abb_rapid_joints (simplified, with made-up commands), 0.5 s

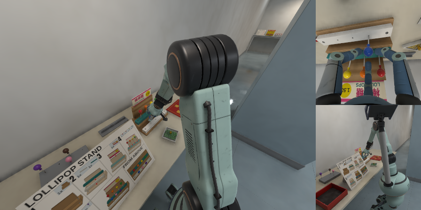R joints 34 11 121 47 25 -128, 423 -224 132, 44 -2 -90, 52 82 23, 37, tips 0 -26 147, 23 13 146, -23 13 146. Torso joints 232. Base. Camera 32 146 670, 52 -58 -63, -75 -67 0
MoveAbsJ [33.8,10.8,120.6,47.4,24.6,-128.3], v10, fine, tool0;
g_MoveTo 36.8;
Set_thumb [0.0,-26.2,146.9];
Set_index [22.6,13.3,146.4];
Set_middle [-23.4,13.0,146.2];
Set_torso [231.7];
Set_base [0.0,0.0,0.0];

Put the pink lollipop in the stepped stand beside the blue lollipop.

MoveAbsJ [26.5,3.2,113.1,29.1,35.0,-108.2], v300, fine, tool0;
g_MoveTo 37.2;
Set_thumb [0.0,-26.1,147.0];
Set_index [22.5,13.4,146.5];
Set_middle [-23.5,13.0,146.1];
Set_base [-0.1,0.0,0.0];
